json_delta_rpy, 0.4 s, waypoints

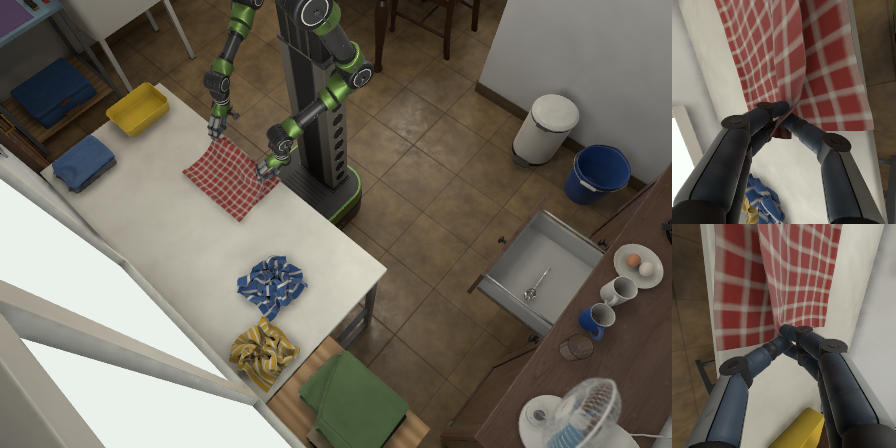R 312 -147 307, 67 19 -71, 69 19 70, 0, tips 0 -2 144, 12 4 147, -12 4 147. L 319 135 307, 62 -32 -72, -64 32 -70, 0, tips 0 4 144, 12 -3 147, -12 -3 147. Base. Camera 745 1002 1827, -29 -31 -91, -69 73 -3

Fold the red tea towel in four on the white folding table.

{"right": {"position": {"x": -30.0, "y": -1.6, "z": -28.8}, "rotation": {"roll": -0.2, "pitch": -0.3, "yaw": 0.1}, "thumb": {"thumb_x": 0.0, "thumb_y": 24.1, "thumb_z": -15.4}, "index": {"index_x": 0.0, "index_y": -22.1, "index_z": -12.5}, "middle": {"middle_x": 0.0, "middle_y": -21.8, "middle_z": -12.0}}, "left": {"position": {"x": -29.4, "y": -0.2, "z": -27.6}, "rotation": {"roll": -0.1, "pitch": -0.5, "yaw": 0.0}, "thumb": {"thumb_x": 0.0, "thumb_y": -24.8, "thumb_z": -15.6}, "index": {"index_x": 0.0, "index_y": 21.2, "index_z": -12.3}, "middle": {"middle_x": 0.0, "middle_y": 22.5, "middle_z": -12.5}}}
